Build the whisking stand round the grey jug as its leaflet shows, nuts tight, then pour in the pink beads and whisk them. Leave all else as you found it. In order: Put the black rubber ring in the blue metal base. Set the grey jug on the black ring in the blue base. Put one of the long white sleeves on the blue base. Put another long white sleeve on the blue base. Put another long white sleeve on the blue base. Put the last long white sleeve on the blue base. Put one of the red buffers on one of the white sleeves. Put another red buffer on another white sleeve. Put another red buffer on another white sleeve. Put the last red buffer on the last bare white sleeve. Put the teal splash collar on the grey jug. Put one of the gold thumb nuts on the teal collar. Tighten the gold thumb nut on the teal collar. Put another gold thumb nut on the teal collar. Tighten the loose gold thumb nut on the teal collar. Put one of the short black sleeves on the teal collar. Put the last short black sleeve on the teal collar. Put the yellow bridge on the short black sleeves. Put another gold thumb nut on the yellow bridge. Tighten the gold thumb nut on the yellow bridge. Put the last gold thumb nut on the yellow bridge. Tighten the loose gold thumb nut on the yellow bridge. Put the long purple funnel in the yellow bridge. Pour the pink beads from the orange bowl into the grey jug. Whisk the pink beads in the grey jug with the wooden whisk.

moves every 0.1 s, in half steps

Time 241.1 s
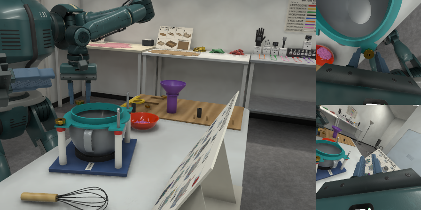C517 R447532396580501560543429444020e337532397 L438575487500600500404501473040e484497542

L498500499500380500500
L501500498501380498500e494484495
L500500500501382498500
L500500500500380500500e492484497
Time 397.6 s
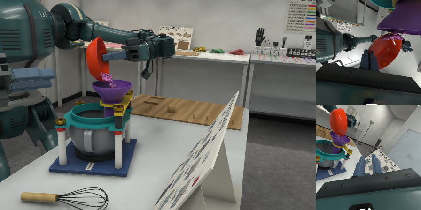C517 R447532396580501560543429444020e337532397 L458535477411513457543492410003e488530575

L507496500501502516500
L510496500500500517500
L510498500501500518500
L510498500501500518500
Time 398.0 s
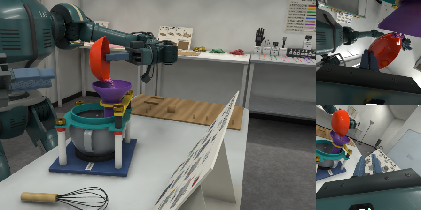C517 R447532396580501560543429444020e337532397 L460534477410502457543499410003e487532574

L510498500500500517500e500508497
L510498500499500514500
hold
L500498500500500503500
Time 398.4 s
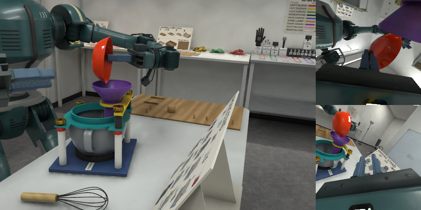C517 R447532396580501560543429444020e337532397 L461534477410495457543502410003e487534573

hold
R500500500
hold
hold
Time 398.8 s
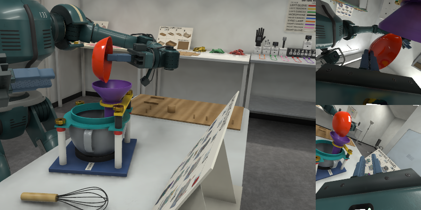C517 R447532396580501560543429444020e337532397 L461534477410495457543503410003e487534573

hold
hold
hold
hold
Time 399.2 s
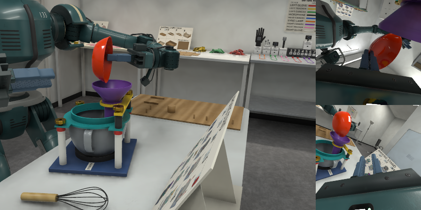C517 R447532396580501560543429444020e337532397 L461534477410495457543503410003e487534573

hold
hold
hold
L493502500500500490500
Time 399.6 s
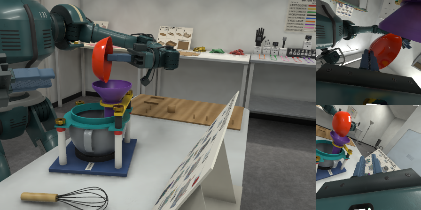C517 R447532396580501560543429444020e337532397 L461534477410495457543502410003e487534573

L486504499500500477500
L476508499498500459500
L470512500499500444500
L466514502499500434500
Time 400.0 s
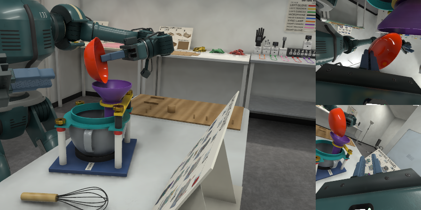C517 R447532396580501560543429444020e337532397 L457535477412519457542490410003e488528575

L467512501498500429500
L470510500498500426500e503436510
L473510500498500426500e500434503
L479512502498500429500e498438499
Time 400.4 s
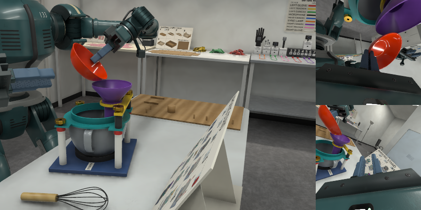C517 R447532396580501560543429444020e337532397 L449538478437564456528466410003e489516577

L483512502499500432500e496438495
L484510501497500443500
L479508502498500459500
L459510512501500476500
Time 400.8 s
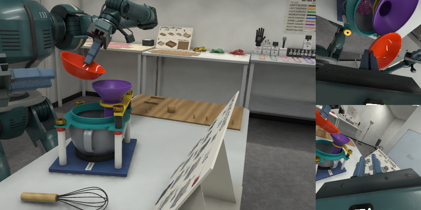C517 R447532396580501560543429444020e337533397 L445540478465582455513457411003e488505575

L444510528501500488500
L460506550499500494500
L491506573499500494500
L528512593502502491500
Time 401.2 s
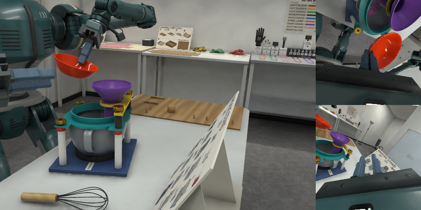C517 R447532396580501560543429444020e337533397 L440542490470584454511456411003e486504582

L555520603501502488500
L571532605501500488500
L579542601502500487500
L582552594504502485500
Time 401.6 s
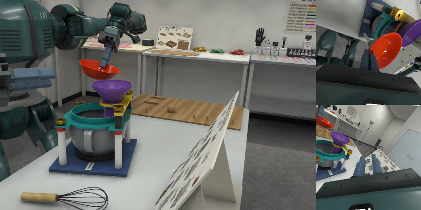C517 R447532396580501560543429444020e337533397 L455549511478586455507455411003e475513608

L583560589504502485500
L583570586504500485500
L580576580502500484500
L575584573502500484500
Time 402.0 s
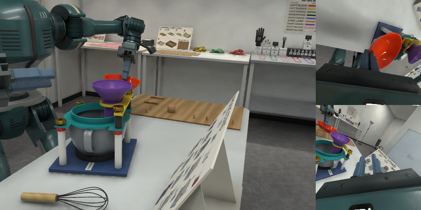C517 R447532396580501560543429444020e337533397 L472564529487589456501455411003e460517625

Re500498500 L571592568501500486500e452510534
L565600561502500487500
L558604553501498488500
L543608542501498488500
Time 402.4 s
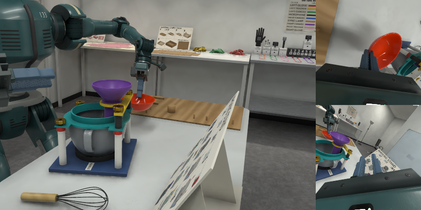C517 R447532396580501560543429444020e337532397 L486586541495590456497456410003e453518629

L532602531500500490500
L518580516
L510556507
L503528502
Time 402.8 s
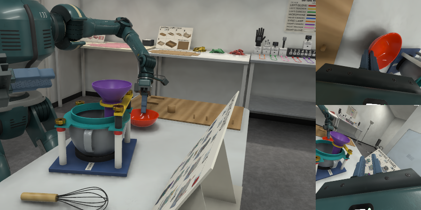C517 R447532396580501560543429444020e337532397 L489601544498590456495456410003e456518628

L500508500
hold
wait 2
L500504500501500498500
L500508500501498498500
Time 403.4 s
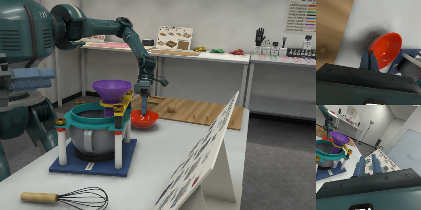C517 R447532396580501560543429444020e337532397 L489602544498590457495457410003e457519627

L499512502
L499512502
L500508500
hold
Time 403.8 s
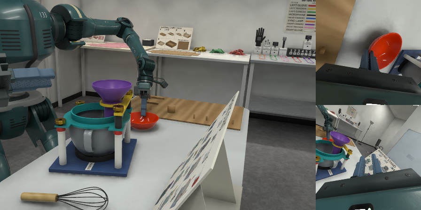C517 R447532396580501560543429444020e337532397 L489604544499590456496456410003e457519627

hold
L500502500503500500515
hold
hold
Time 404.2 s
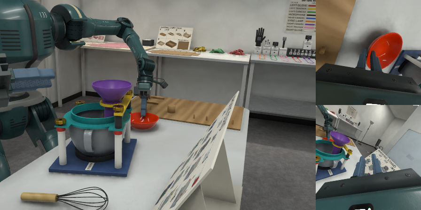C517 R447532396580501560543429444020e337532397 L489604544499590457496457410017e457519627

hold
hold
hold
R499490494500504503513 L500482510
R497484488500508507500 L500460520499498502500
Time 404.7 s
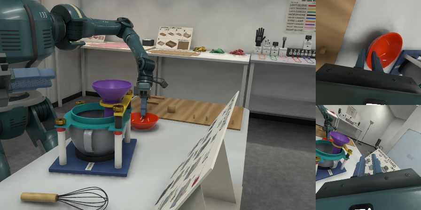C517 R447531396580501560543430443020e337532397 L489603545499590457496457410018e456518627

R489506482500514513500 L505430531500492510505e456498525
R476542479501522518500 L511408533502484524500e464502521
R458578483505534531500 L529396521501474538500e496506502
R442598494509546542500 L549398501500468547497
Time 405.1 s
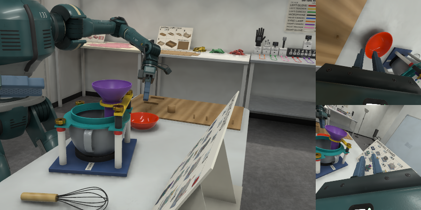C517 R442539392588512546543437435022e326529398 L492585551490590458513459410023e450519631

R434606505513552547500 L569412474497464555500
R433600513515554546500 L579430454493462557500
R449574515515544536500 L567454450493468547500
R463552513516532525500 L549472457492476534500
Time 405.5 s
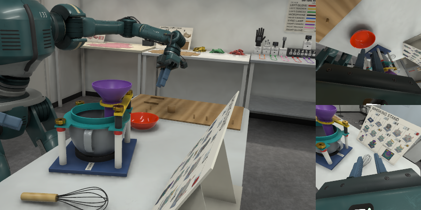C517 R429559394591537516532457415033e308523403 L506570543469581449549468419020e465518620

R470542510514526521500 L539482461492480527500
R472542511513524520500 L536486465492480524500
R473542512512524517500 L537486463492482524500
R475546514515524516500 L537488460490482523500
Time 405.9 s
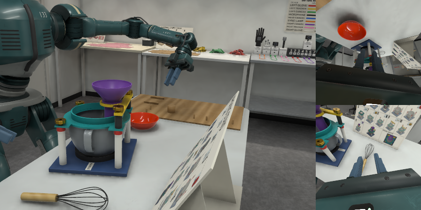C517 R423568397588548504520470407033e304520405 L514567535462571440565475429020e473518611

R475546514515526516500 L534490458489482522500
R475548516517526518500 L532490457488480523500
R475548516516526515500 L532492457488480523500
R481558518519528514500 L537492440484478525500
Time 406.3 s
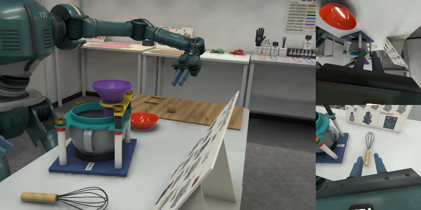C517 R419577400582557496508482402033e303521406 L520565527460560431577481439020e479520603

R494576521524532515500 L544492413478472533500e531520438
R506586519524532515500 L546496392473466537500e534526431
R520570510517524510500 L532504384472468534500
R522546504511512506500 L513510392475472526500
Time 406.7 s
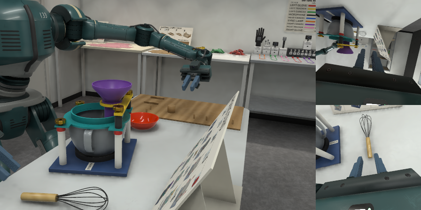C517 R419594404574567488486498401033e311527403 L529564505465535413592495461020e485525590

R514520501 L501510418484482518500
L495508449491490508500
R500500500 L495504476
hold
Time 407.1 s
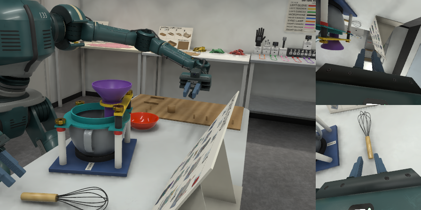C517 R421596404573567489485500401033e313528402 L528566492470525408595500469020e486529585

R500500500500502500500
hold
R500500500500500500500
hold
